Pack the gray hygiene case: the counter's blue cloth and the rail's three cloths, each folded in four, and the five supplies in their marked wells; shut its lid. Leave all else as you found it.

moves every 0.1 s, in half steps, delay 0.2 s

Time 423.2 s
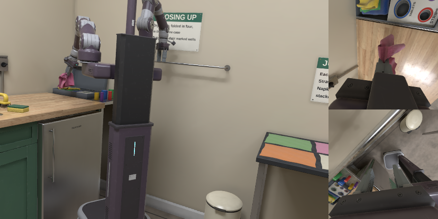C510 R498500743500600500558500418053e473404691 L316540763460590518582544463004e364448702

L464498456500492500500 B500499478
L462498456500490500500 B499499477
L461498453500490500500 B499498476
L463498454499490502500 B499498475
L463496454499490502500 B500499476
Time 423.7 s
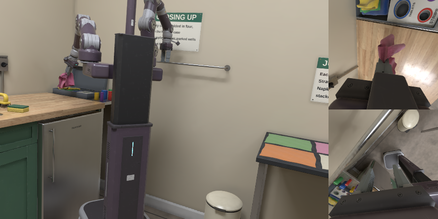C510 R505500739500600500551500414053e477404688 L316541763460590518582544463004e364445704

L462498456500490500500 B500499476
L460498456500492500500 B500498477
L462500456498492499500 B500498477
L467496460500492500500 B499499478
L470496462500492500500 B499499480
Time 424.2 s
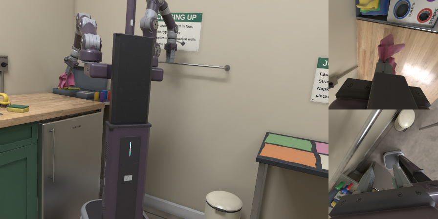C510 R513500734500600500544500410053e480404686 L316541763460590518582544463004e364444706

L472498463499492502500 B500499482
L474498468499494502500 B500499484
L477500475500494500500 B500499486
L482500479500496500500 B500499488
L487498482500496500500 B500499490
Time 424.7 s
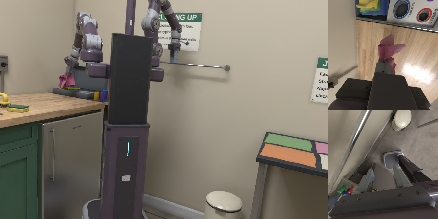C510 R520500728500600500537500407053e483404683 L316540763460590518582544462004e364442708

L491496486 B499500493
L496496491
L494498490 B500500499
L492498489500498500500 B501500498
L493498487 B501500496
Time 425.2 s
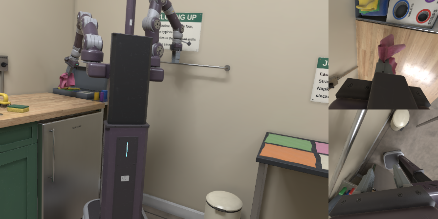C510 R522500726500600500535500406053e484404682 L317540763460590518582544462004e364441709

L494498486500498500500 B502500495
L492498480500496500500 B503500493
L489498474 B503500490
L486498470499496502500 B503500488
L484498467499494502500 B504500487
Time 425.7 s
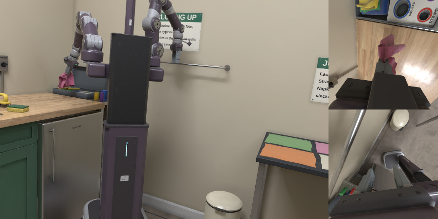C510 R523500726500600500533500406053e484404683 L316540763460590518582544463004e363440710

L482498461500494500500 B505500485
L479498458500494500500 B506500483
L477498454500492500500 B506500482
L476500451500492500500 B506500481
L475498449500492500500 B506500479
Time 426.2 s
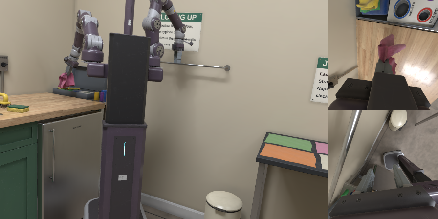C510 R526500724500600500528500404053e485404683 L316540763460590518582544463004e363437712

L475496444500492500500 B507500478
L474498441499490502500 B507500477
L471498442499490502500 B508500476
L470498441498490499500 B508501475
L471498440498490499500 B508501475
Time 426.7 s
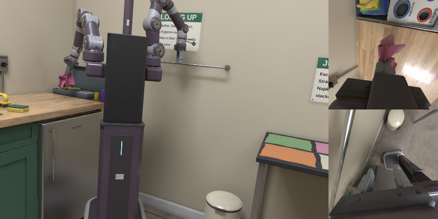C510 R530500721500600500521500402053e486404683 L316540763460590518582544463004e362435715

L470500437500490500500 B508500475
L469498439500490500500e483490473 B508500475
L471496440499490502500e483490473 B508500475
L471496440499490502500e485490472 B508500475
L471500440500490500500 B508500476
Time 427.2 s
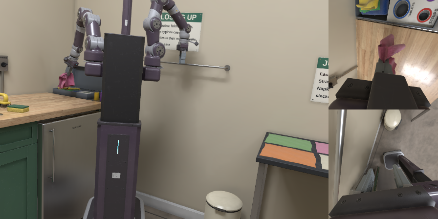C510 R534500716500600500511500401053e487404683 L316540763460590518582544463004e362432719

L471498442500490500500 B507500476
L473498443499490502500 B507500477
L475498444499492502500 B507500478
L475498449498492499500 B507500479
L478498452498492499500 B506500480
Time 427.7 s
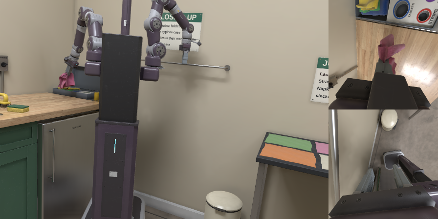C510 R538500712500600500503500400053e488404683 L316540763460590518582544463004e363431722

L477498457500492500500 B506500482
L478498459499494502500 B505500483
L481498463499494502500 B505500485
L485498468500494500500 B504501486
L488498471500496500500 B504501488
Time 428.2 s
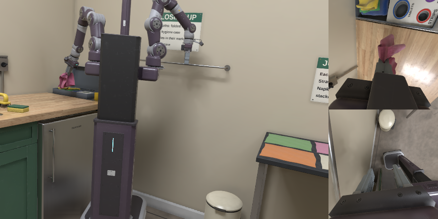C510 R541500709500600500496500400053e489404683 L316540763460590518582544462004e364430724

L488500476500496500500 B503500490
L490500481 B502500492
L494498486 B502500494
L498498490
L499498493500498500500 B501500499
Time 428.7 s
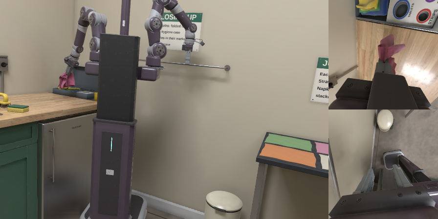C510 R542500706500600500492500400053e489404683 L316540764460590519582544463004e365430725

L496498491 B501500498
L494498486500498500500 B502500496
L493498478 B504501494
L491498470499496502500 B507501492
L488500462 B509501489
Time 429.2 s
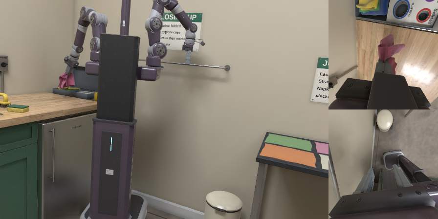C510 R543500706500600500491500400053e490404683 L316540763460590519582544463004e365430725

L486500457498494499500 B511501487
L486498450500494500500 B512502485
L482498443500492500500 B514502483
L480500438500492500500 B515503481
L480500435497492501500 B516503480
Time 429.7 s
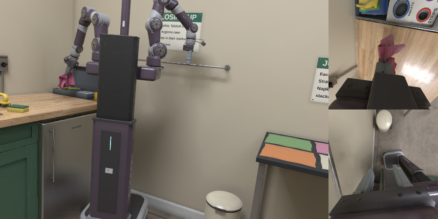C510 R544500707500600500487500401053e490404687 L316540762460590519582544463004e367430727

L480500433497492501500 B516502480
L479498433500492500500 B516502480
L480498431500492500500 B516502479
L481498432499492502500 B516502479
L480500435497492501500 B516502480
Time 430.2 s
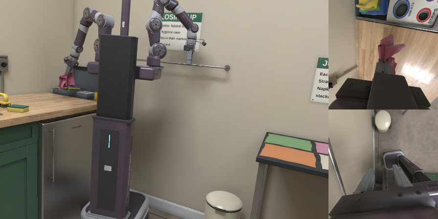C510 R546500708500600500480500402053e490404691 L316540763460590519582544463004e370430731

L479498440498492499500 B515503482
L481500445500492500500 B514502483
L483500451499494502500 B512502485
L487498455499494502500 B510501487
L491496461 B508501489
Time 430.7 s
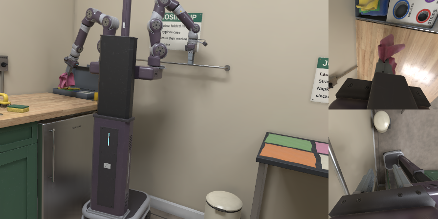C510 R547500709500600500473500404053e491404696 L316541763460590519582544463004e373431736

L493498469500496500500 B507501491
L494498481 B505501494
L494500490 B503501496
L497500496
hold
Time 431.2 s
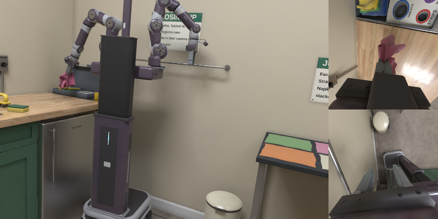C510 R549500709500600500470500405053e492404698 L316540763460590518582544463004e374431738

hold
hold
R502500501
hold
hold
